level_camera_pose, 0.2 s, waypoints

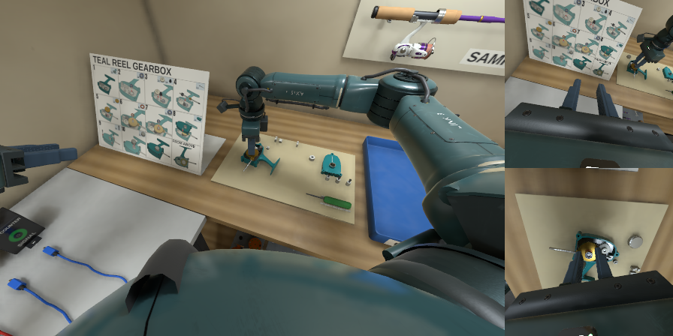R -2 416 453, 0 100 1, 6 -1 100, 23. L -340 233 242, 22 57 79, 96 0 -27, 30. Base. Head -20 49. Camera 475, 0 75 66, 100 0 0
R500604363500600501506499600023 L415558311522557579596500473030 B500500500 E500500

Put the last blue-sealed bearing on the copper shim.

R500604363500600501506499600018
